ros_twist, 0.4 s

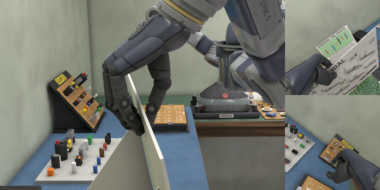R 578 -348 261, 0 -1 -100, 97 24 0, 13, tips 15 27 125, 15 66 126, 6 44 74, -10 40 66, -21 39 60. L 171 715 378, -3 -10 -99, -97 -24 5, 0, tips 15 -39 123, 20 -52 125, 7 -50 124, -12 -48 121, -28 -50 109. Base. Camera 7 1209 531, 30 -93 -22, -95 -30 -3

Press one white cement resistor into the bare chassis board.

right_twist: {linear: {x: 0.002, y: 0.002, z: 0.001}, angular: {x: 0.00, y: 0.00, z: 0.00}}
right_gripper: {position: 0.012}
right_thumb: {thumb_x: 0.000, thumb_y: 0.000, thumb_z: 0.000}
right_index: {index_x: 0.000, index_y: 0.000, index_z: 0.000}
right_middle: {middle_x: 0.000, middle_y: 0.000, middle_z: 0.000}
right_ring: {ring_x: 0.000, ring_y: 0.000, ring_z: 0.000}
right_little: {little_x: 0.000, little_y: 0.000, little_z: 0.000}
left_twist: {linear: {x: -0.001, y: -0.002, z: 0.000}, angular: {x: 0.00, y: 0.00, z: 0.00}}
left_gripper: {position: 0.000}
left_thumb: {thumb_x: 0.000, thumb_y: 0.000, thumb_z: 0.000}
left_index: {index_x: 0.000, index_y: 0.000, index_z: 0.000}
left_middle: {middle_x: 0.000, middle_y: 0.000, middle_z: 0.000}
left_ring: {ring_x: 0.000, ring_y: 0.000, ring_z: 0.000}
left_little: {little_x: 0.000, little_y: 0.000, little_z: 0.000}
cmd_vel: {linear: {x: 0.000, y: 0.000}, angular: {z: 0.000}}
